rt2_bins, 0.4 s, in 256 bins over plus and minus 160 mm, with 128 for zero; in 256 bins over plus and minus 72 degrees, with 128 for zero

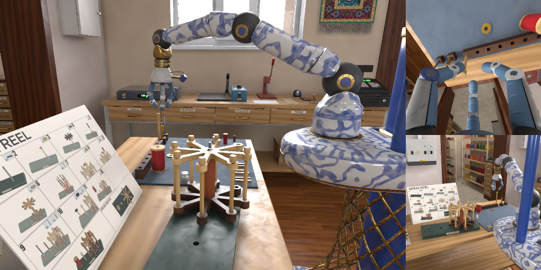R 664 -193 202, 5 -2 -100, 71 71 2, 35, tips 0 -26 147, 22 13 147, -22 13 146. Base. Camera 419 904 405, 7 -96 -28, -100 -7 0

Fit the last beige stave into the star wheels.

0 142 105 121 128 128 122 192 128 128 128 128 128 128 128 128 128 128 128 128
